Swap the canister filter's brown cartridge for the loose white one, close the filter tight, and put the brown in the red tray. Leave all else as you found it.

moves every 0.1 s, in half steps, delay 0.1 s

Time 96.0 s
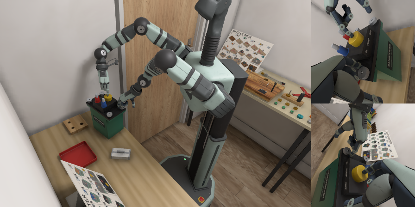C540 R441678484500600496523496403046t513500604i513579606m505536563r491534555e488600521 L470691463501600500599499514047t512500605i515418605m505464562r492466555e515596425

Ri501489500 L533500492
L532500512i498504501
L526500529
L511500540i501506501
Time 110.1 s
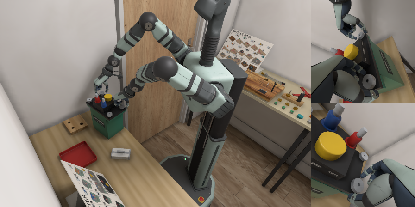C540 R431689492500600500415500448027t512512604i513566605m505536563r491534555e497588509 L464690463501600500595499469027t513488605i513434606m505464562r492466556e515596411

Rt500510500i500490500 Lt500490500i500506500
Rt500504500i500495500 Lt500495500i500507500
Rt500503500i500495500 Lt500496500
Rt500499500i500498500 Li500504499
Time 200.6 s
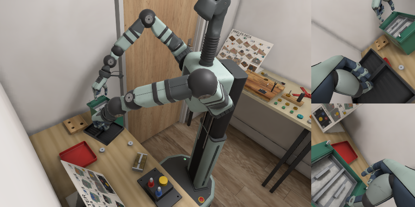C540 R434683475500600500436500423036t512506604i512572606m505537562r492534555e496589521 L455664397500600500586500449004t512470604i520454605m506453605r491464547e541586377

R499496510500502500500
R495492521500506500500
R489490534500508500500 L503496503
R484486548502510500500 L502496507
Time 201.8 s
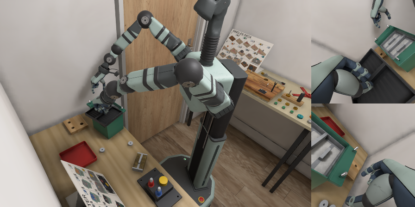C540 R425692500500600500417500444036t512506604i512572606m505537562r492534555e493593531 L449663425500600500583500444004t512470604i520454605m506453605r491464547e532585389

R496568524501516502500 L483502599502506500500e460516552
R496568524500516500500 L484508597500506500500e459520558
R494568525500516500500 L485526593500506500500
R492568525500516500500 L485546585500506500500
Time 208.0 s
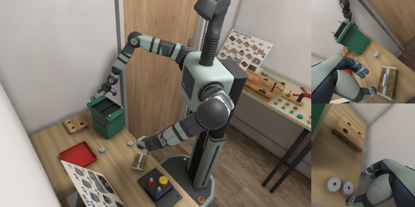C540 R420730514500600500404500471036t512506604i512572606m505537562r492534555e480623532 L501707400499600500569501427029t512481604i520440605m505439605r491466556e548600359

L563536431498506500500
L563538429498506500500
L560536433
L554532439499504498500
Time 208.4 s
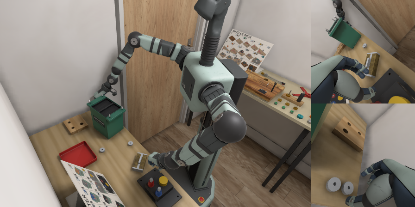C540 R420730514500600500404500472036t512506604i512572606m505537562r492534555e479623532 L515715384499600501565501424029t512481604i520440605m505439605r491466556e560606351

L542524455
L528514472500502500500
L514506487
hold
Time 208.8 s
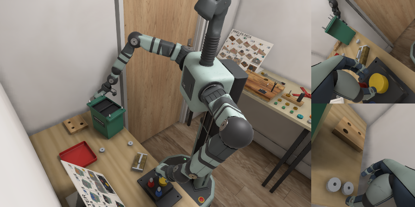C540 R420730514500600500404500472036t512506604i512572606m505537562r492534555e479623532 L523720375500600501564501423029t512481604i520440605m505439605r491466556e565608349

hold
hold
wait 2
L501498504
hold
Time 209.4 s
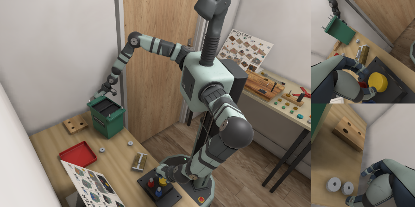C540 R420730514500600500404500472036t512506604i512572606m505537562r492534555e479623532 L523720375500600500564500423029t512481604i520440605m505439605r491466556e565609349

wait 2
Lt500502500i500497500
Lt500513501i500484499m500491500r500500505
Lt499531498i499467494m500478499r499494523
Lt500542489i498461489m499463493r498460541
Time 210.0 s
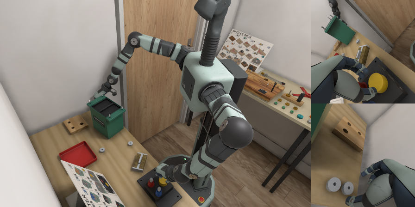C540 R420730514500600500404500472036t512506604i512572606m505537562r492534555e479623532 L523720376500600500564500423035t512484605i520435606m505438605r491466556e565609349

Lt499537484i498466485m498461487r497436532
Lt499523486i498480488m498473489r498434511
Lt501510491m499484491r501459494
Lr501483493
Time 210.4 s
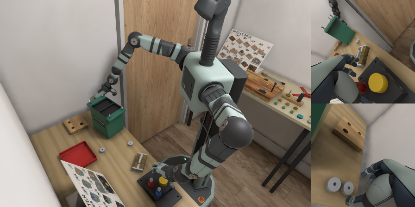C540 R420730514500600500404500472036t512506604i512572606m505537562r492534555e479623532 L523720376500600500564500423081t511528592i518393592m504396595r489411597e565609349

Lr501490494
L502508500t500497503i500503503m500505504r500501503
L502522500t500496504i500506506r500503503
L502536500t500496504i500509507
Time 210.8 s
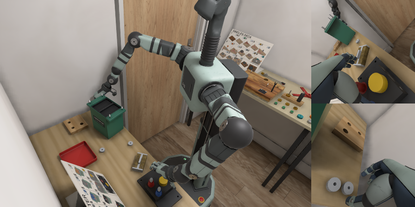C540 R420730514500600500404500472036t512506604i512572606m505537562r492534555e479623532 L523721376500600500564500423081t513531589i517391590m503390592r490391590e565609349

L502550500t500496503i500505504m500505504r500505503
L502550500i500504503m500504503e498552485
L501538502t500498502e499540489
L501526502t500498502m500502501e498530493
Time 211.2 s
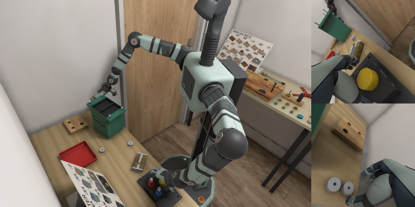C540 R420730514500600500404500472036t512506604i512572606m505537562r492534555e480623532 L523731375500600500564500423081t513526594i517398596m503397598r490398595e564619346

L502522500t500497502
L502516500t500498501i500503501m500502501
L501506502t500490504i500508503m500504501
L501500502t500499500i500501500m500501500
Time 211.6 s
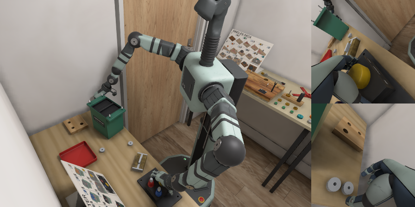C540 R420730514500600500404500472036t512506604i512572606m505537562r492534555e480623532 L523736375500600500564500423081t513522596i517400598m503399599r490399595e563625345

Lt500501500i501497499m500499500
hold
Lt500499501i500501501m500502502r500502502
Lt500496502i500505503m500505503r500504503
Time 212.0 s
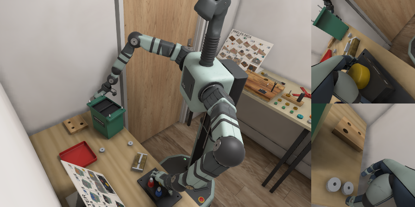C540 R420730514500600500404500472036t512506604i512572606m505537562r492534555e480623532 L523737375500600500564500423081t513521597i518400598m503400599r490399595e563625344

Lm500505503
Lt500497502i500504503m500505503r500505503
Li500499500m500505503r500505503
Lt500498501i500499499m500505503r500505503
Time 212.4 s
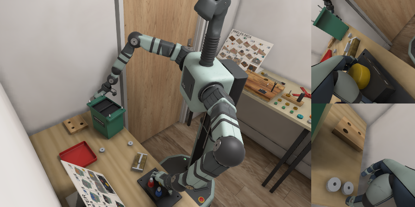C540 R420730514500600500404500472036t512506604i512572606m505537562r492534555e480623532 L523737376500600500564500423081t513517599i518404600m503405602r490403598e563625344

Lt500498501m500505502r500505503
Lt500497502m500505501r500505502
Lt500497502m500501500r500501500
Lt500495503
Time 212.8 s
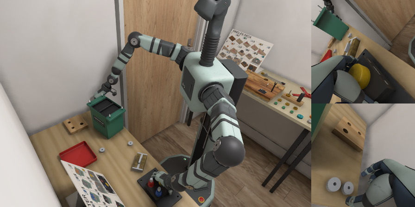C540 R420730514500600500404500472036t512506604i512572606m505537562r492534555e480623532 L523736376500600500564500423081t513515601i518403599m504409605r490408602e563625345

Lt500492502i500503501m500502500r500501500
Lt501478504i499510504m500508501r500503501
Lt501464503i499517505m500514501r500505502
Lt501465502i499518505m500516502r500507502
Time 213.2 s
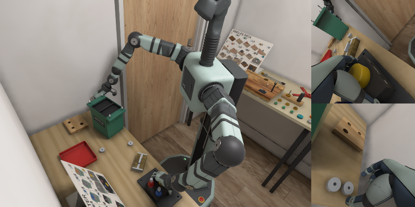C540 R420730514500600500404500472036t512506604i512572606m505537562r492534555e480623532 L523736375500600500564500423081t513511603i518405600m504409604r490408601e563625345

Li500517504r500508502
Lm500516501r500509502
Lm500516501r500508502
Lr500509503
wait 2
L501484502
L499464506
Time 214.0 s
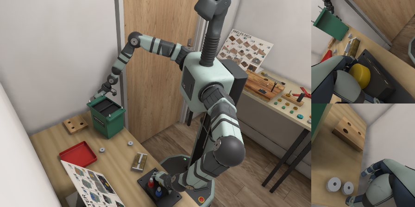C540 R420730514500600500404500472036t512506604i512572606m505537562r492534555e480623532 L523736375500600501563501423081t513508603i517408601m503410605r489409602e563625345

L486438521500498500500t497468501i500515504
R503498505500500500500 L475420535500496502500
L468406546t494469500r501510502
L465402549498498500500
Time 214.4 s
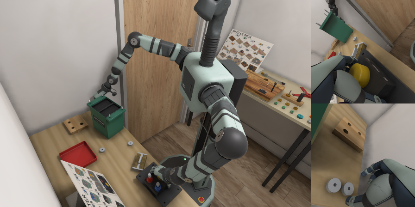C540 R420730513500600500404500471036t512506604i512572606m505537562r492534555e480623532 L520726379500600501565500424081t516507604i516407600m503409605r489409602e563615347

L465404549498498500500e498434534
L463406548500496502500t493470500i502517505m501518501r502511502e501442535
L463406548e500442539
L465408549500498500500
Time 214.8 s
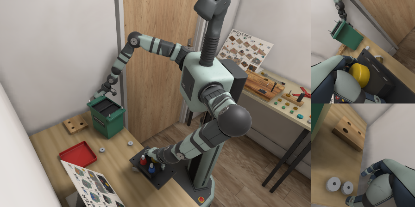C540 R420730514500600500404500472036t512506604i512572606m505537562r492534555e480622532 L511706389500600500566500425081t515506604i516406600m503408605r489408601e563599355

L465408549500498500500t493471500r501510503
L463408550500496502500
L459416556
L453430562500496502500r501512503
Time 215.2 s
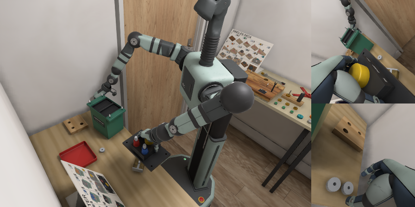C540 R420730514500600500404500472036t512506604i512572606m505537562r492534555e480623532 L503686400500600500568500427081t513506604i517406600m504408605r490407601e564586365

L443456570
L437480579500496500500
L433492584
L433494584501498502500
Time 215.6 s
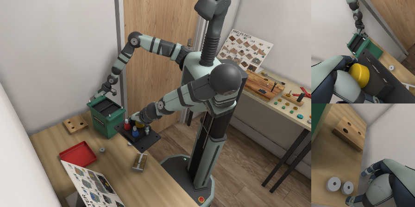C540 R420730514500600500404500472036t512506604i512572606m505537562r492534555e480623532 L490677415501600500570499429081t512506604i518406600m504408605r490407601e554580376

L435494585501496504500
L436494583
L436494583501498502500
L434494580501496502500t495473500i501517505m499519501r501513503
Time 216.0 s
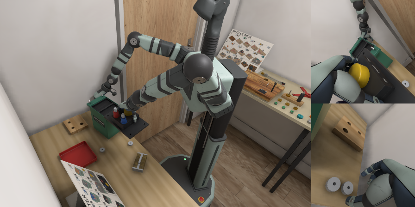C540 R420730514500600500404500472036t512506604i512572606m505537562r492534555e480622532 L475677434501600500571499430081t512506604i518406600m504408605r490407601e537581390

R502498499 L434494580
L434492580500496502500
L434492580
L435492578499496504500
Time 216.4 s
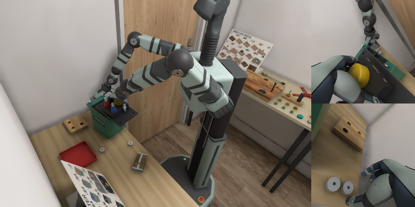C540 R420730514500600500404500472036t512506604i512572606m505537562r492534555e480622532 L460677452501600500573499432081t512506604i518406600m504408605r490407601e525585405

L438492575
L444494566499496504500
L464506545496496507500
L484514521491498510500
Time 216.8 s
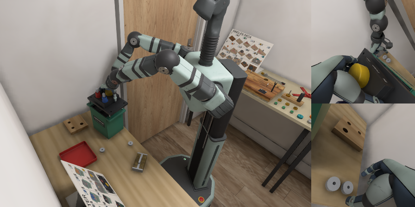C540 R420730514500600500404500472036t512506604i512572606m505537562r492534555e480622532 L446677470501600500575499433081t512506604i518406600m504408605r490407601e517594419

L497508503494500509500
hold
Li502517505m499520502r501514503
hold
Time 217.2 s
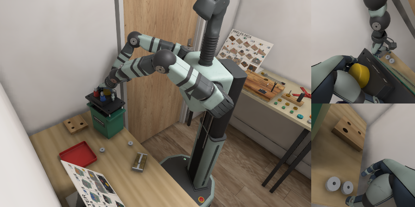C540 R420730514500600500404500472036t512506604i512572606m505537562r492534555e480622532 L444680473497600496575500434081t512506604i518406600m504408605r490407601e516596424

hold
hold
L505494497t495474500
L505492495
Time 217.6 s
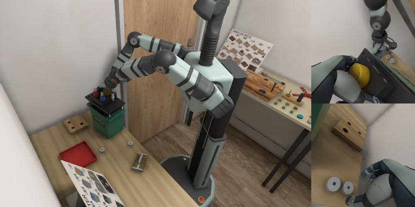C540 R420730514500600500404500471036t512506604i512572606m505537562r492534555e480622532 L443680473497600496575500434081t512506604i518406600m504408605r490408601e516596424

hold
hold
hold
hold
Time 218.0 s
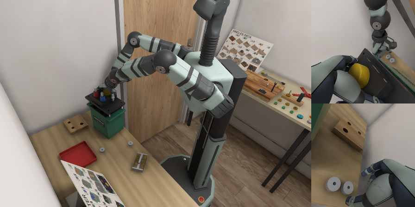C540 R420730514500600500404500472036t512506604i512572606m505537562r492534555e480622532 L443680472496600496575500434081t512506604i518406600m504408605r490408601e516596424

L505498497
L507500496499498504500t495475501r501515504
L508502494
L505500495
L505498497r500516504
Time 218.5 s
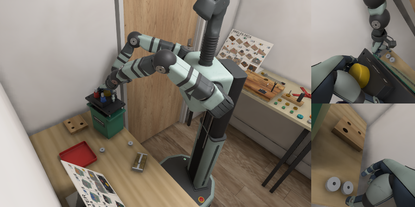C540 R420730514500600500404500472036t512506604i512572606m505537562r492534555e480622532 L444682472495600496575501434081t512507604i518406600m504408605r490408602e516596423

hold
hold
hold
L505494497500500502500
L502496499499500504500
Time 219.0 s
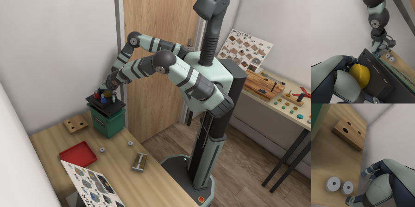C540 R420730514500600500404500472036t512506604i512572606m505537562r492534555e480622532 L444682472495600496575501434081t512508603i518407601m503409606r489409602e516596423

L502500499
L502502499
L504502499
L504502499
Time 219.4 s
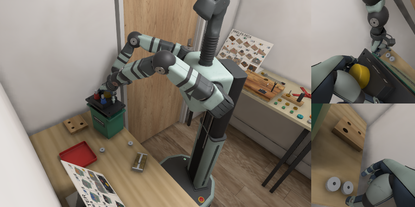C540 R420730514500600500404500472036t512506604i512572606m505537562r492534555e480622532 L444684472494600496575501434081t512508603i518407601m503409606r489409602e515597424

L504504499500500502500
L504504499
L504504499t496473501i501516504r501516503
L505504497
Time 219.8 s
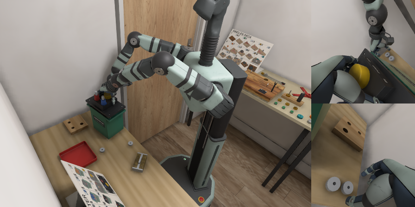C540 R420730514500600500404500472036t512506604i512572606m505537562r492534555e480622532 L444686472494600496575502434081t512508603i518407601m503409606r489409602e514598424

L504502499
L504502499
L504502499
L504502499
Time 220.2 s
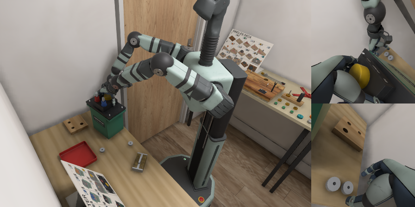C540 R420730514500600500404500472036t512506604i512572606m505537562r492534555e480622532 L444689472494600495575502434081t513508603i518407601m503409606r490409602e514599424

L504504499
L505504497
L504494499
hold
